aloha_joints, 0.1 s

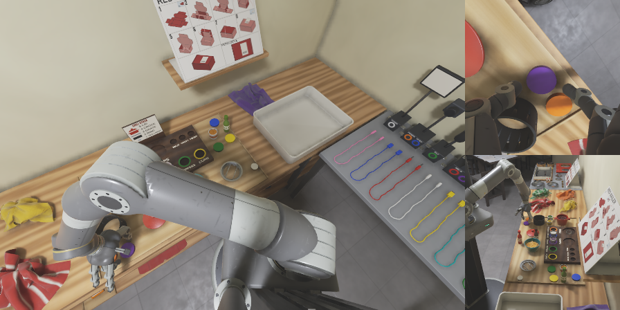R joints -76 60 21 87 -41 45 -70, 52 608 58, 0 0 -100, -98 20 0, 67, tips 0 -46 176, 30 124 157, 0 44 178, -30 124 157. Torso joints 869. Base. Camera 7 160 922, 51 2 -86, 4 -100 0
[-1.322, 1.039, 0.372, 1.523, -0.722, 0.788, -1.215, 0.44, 0.000, -0.046, 0.176, 0.030, 0.124, 0.157, 0.000, 0.044, 0.178, -0.030, 0.124, 0.157, 0.869, 0.000, 0.000, 0.000]

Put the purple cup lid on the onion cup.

[-1.323, 1.048, 0.370, 1.520, -0.723, 0.782, -1.213, 0.45, 0.000, -0.047, 0.176, 0.030, 0.124, 0.157, 0.000, 0.045, 0.178, -0.030, 0.124, 0.157, 0.869, 0.000, 0.000, 0.000]
